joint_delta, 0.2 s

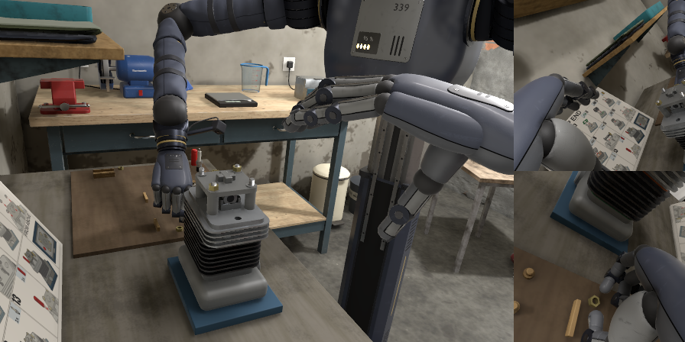R joints 66 64 -107 108 69 -22 -5, 436 -225 892, -1 0 -100, 58 82 -1, 11, tips 18 28 106, 17 66 108, 6 43 74, -10 40 66, -21 39 60. L joints 52 36 -27 64 120 -87 -73, 594 196 1166, 3 -64 -76, -4 76 -65, 96, tips 15 12 123, 21 -106 124, 4 -107 125, -13 -107 121, -28 -103 103. Torso joints 829. Base. Camera 895 335 1286, -72 -58 -36, -65 76 7

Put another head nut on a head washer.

R491494501492490508504501t500501500i500500500m500500500l500500500 L500500500501500500500500t500499501i500500500m500501500l500498500 B500500500
